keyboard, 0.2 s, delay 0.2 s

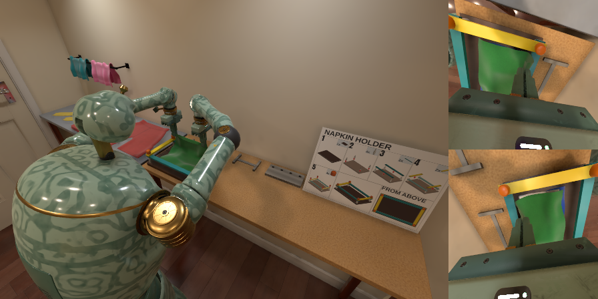R -104 552 849, 2 100 0, -50 1 -87, 2. L -273 556 959, 3 100 -2, 50 0 87, 2. Base. Camera 687, 0 57 82, 100 0 0

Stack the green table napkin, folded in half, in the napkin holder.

R> a4 f7 s7 L> a4 f6 s9 i1
